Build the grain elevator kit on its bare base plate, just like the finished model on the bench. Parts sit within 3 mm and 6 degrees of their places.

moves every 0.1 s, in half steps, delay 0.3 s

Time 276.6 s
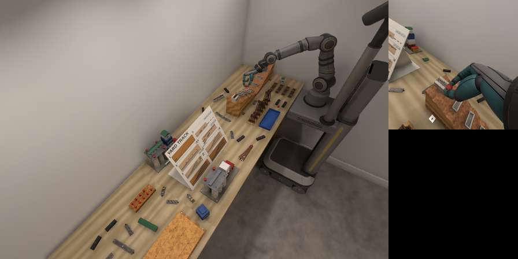C549 R570709522482588457407500538002t513528605i514550606m505537558e680649535

hold
hold
hold
hold
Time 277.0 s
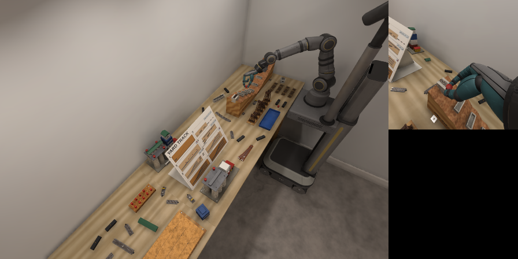C549 R570708522483588456407500537002t514528605i514550606m505537557e680650535

hold
hold
R501500504
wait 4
B500504500
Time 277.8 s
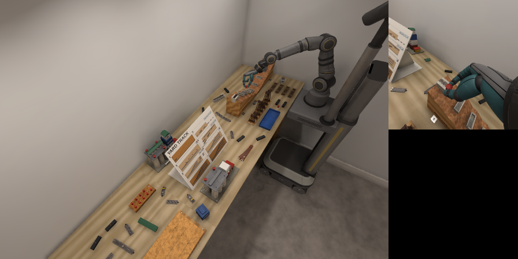C549 R570709522482588456407500537002t514528605i514550606m505537557e680650535

B500512500
B500521500
R497500497 B500529500
B500537500
B500545501
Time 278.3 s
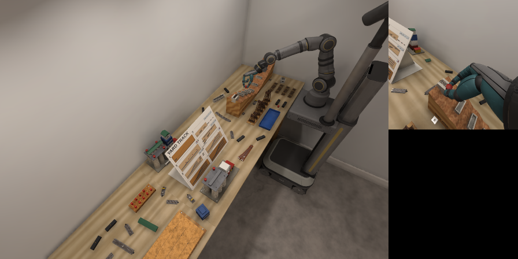C549 R568708519482588456407500537002t514528605i514550606m505537557e677650532

B500552501
B500557500
B500562500
B500567500
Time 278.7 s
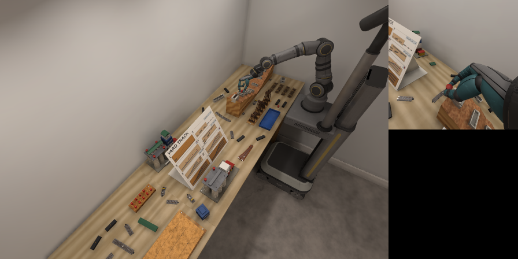C549 R557708504482588456407500537002t514528605i514550606m505537557e667650518

B500571501
B499574501
B499575501
B500575500
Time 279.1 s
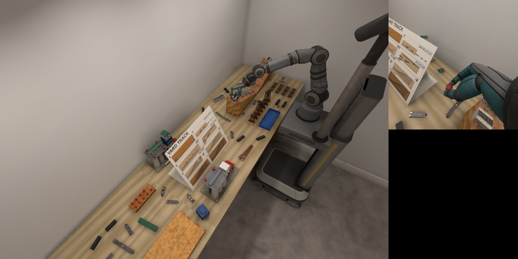C549 R541708482483588456407500537002t514528605i514550606m505537557e651650496

B500574500
B500572500
B500570501
B500566501
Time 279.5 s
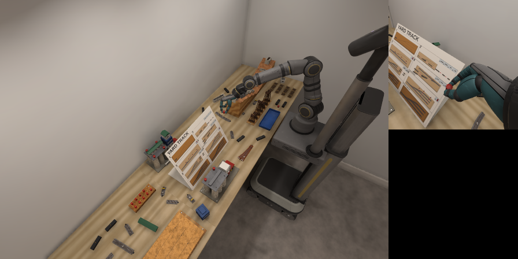C549 R523709457483588456407500537002t514528605i514550606m505537557e633650471

B500562500
B500556500
B500550500
B500542501
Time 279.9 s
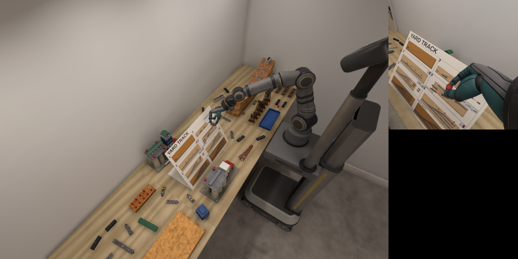C549 R507709434483588456407500537002t514528605i514550606m505537557e616650449

B500535500
B500527500
B500518500
B500509500
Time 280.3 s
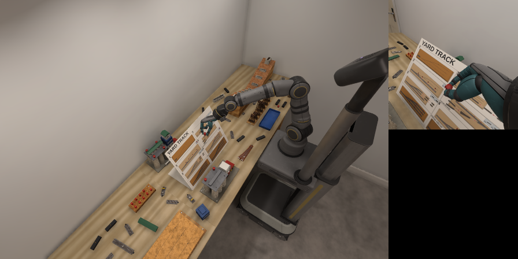C549 R496709420483588456407500537002t514528605i514550606m505537557e606650434

hold
hold
hold
hold
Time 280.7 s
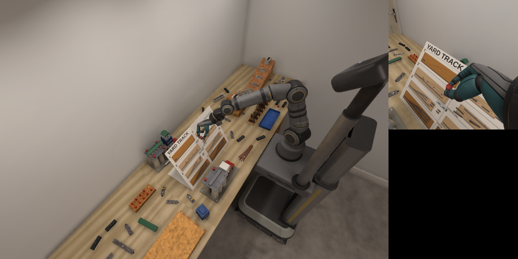C549 R493709416483588456407500537002t514528605i514550606m505537557e603650430

R506500481500490500500
R511502455500480500500
R521510413498462501500
R528520381499450503500
